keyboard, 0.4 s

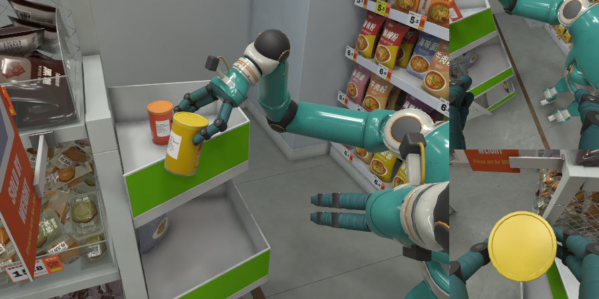R -74 388 641, -72 54 -44, -52 0 85, 63, tips 0 -42 145, 12 37 147, -12 39 146. L 195 348 357, 5 68 73, 100 3 -9, 126, tips 0 75 145, 12 -74 147, -12 -74 147. Camera 963, 0 57 82, 100 1 0

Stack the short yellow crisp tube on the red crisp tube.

R> a39 r23 w67 e10 x15
